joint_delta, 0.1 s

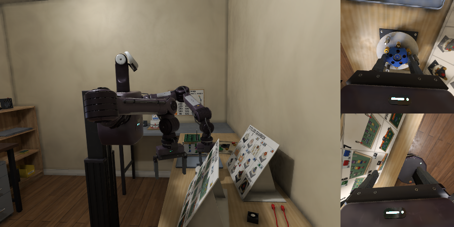R joints 137 71 -133 137 -82 11 -143, 334 -280 164, 0 0 -100, -92 -40 0, 110. L joints 102 13 -116 86 -63 15 74, 506 16 83, 0 -8 -100, 100 -1 0, 60. Torso joints 690. Base. Camera 430 -1085 545, -11 98 -15, 99 11 -3

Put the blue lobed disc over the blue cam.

R500500500500500500499500 L497494501495500500501490 B500500500
